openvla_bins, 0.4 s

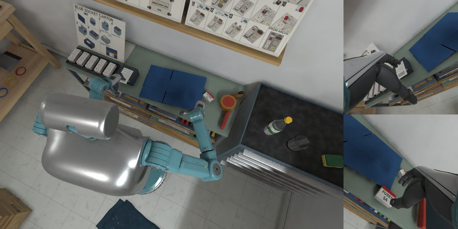R 163 -21 1198, 1 34 94, 42 -85 31, 54, tips 15 15 124, 21 83 126, 4 84 125. L -311 -165 1123, 1 34 94, -27 91 -32, 96, tips 15 12 123, 21 -106 124, 4 -106 125. Base. Camera 2072, -1 -34 -94

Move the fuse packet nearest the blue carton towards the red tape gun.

128 130 133 128 127 128 165 128 128 128 128 128 128 128 128 128 128 128 128 128 128 128 255 128 128 128 128 128 128 128 128 128 128 128 128
